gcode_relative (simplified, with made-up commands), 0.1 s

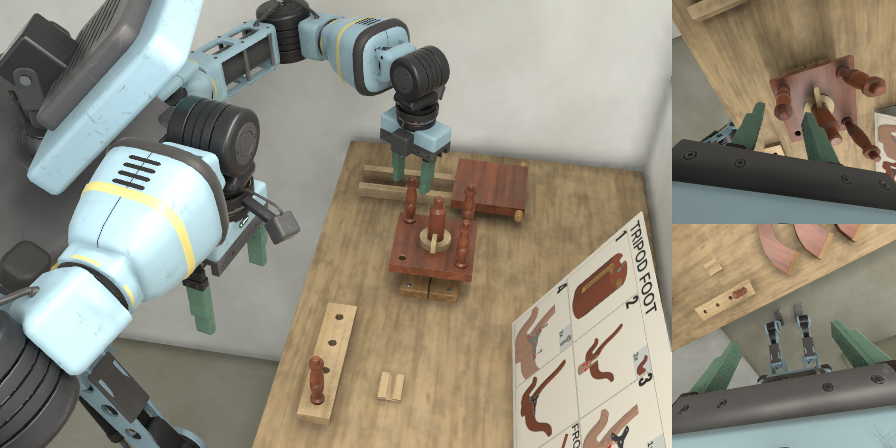R 363 -39 359, 0 0 -100, 0 -100 0, 110. L 407 474 172, 0 0 -100, 95 -31 0, 46. Base. Camera 745 -603 1018, -31 70 -64, 91 40 0

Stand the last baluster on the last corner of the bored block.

T2 G91 G1 X0.1 Y-18.4 Z4.8 A0.0 B0.0 C-2.3 S46.3
